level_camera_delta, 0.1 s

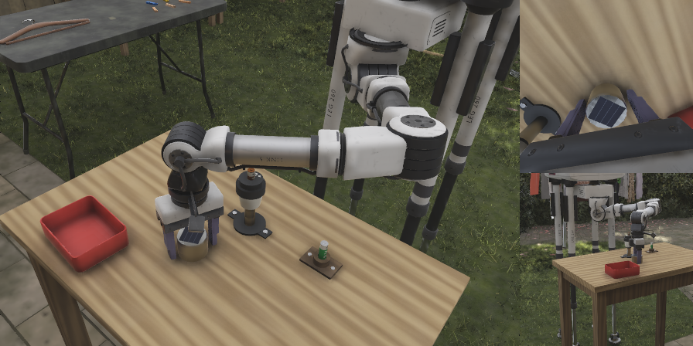R -105 619 580, -1 100 0, -88 -1 -48, 72. Base. Camera 637, 2 61 79, 100 -4 0

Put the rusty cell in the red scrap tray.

R500492500 B500500500
